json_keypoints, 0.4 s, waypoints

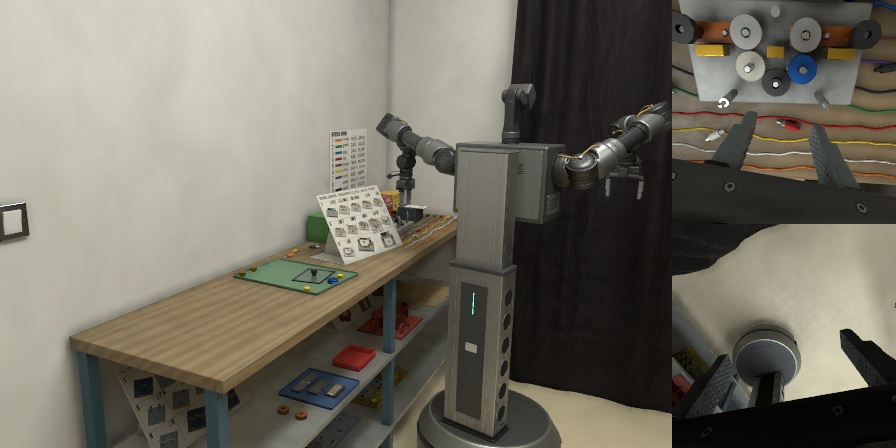R 568 -274 256, 0 0 -100, 0 -100 0, 110. L 347 665 144, 1 0 -100, 99 10 1, 55. Base. Camera -1934 -896 612, 73 65 -20, 66 -75 0
{"right": {"points": [568.4, -273.6, 376.1, 568.3, -208.6, 256.1, 568.3, -338.6, 256.0]}, "left": {"points": [345.9, 665.0, 263.7, 384.5, 669.0, 144.2, 310.3, 661.6, 143.2]}, "base": [0.0, 0.0, 0.000]}

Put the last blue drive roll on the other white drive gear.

{"right": {"points": [568.7, -273.4, 376.0, 568.6, -208.4, 256.0, 568.6, -338.4, 256.0]}, "left": {"points": [317.1, 536.0, 317.5, 351.3, 520.6, 197.5, 283.2, 551.0, 197.4]}}
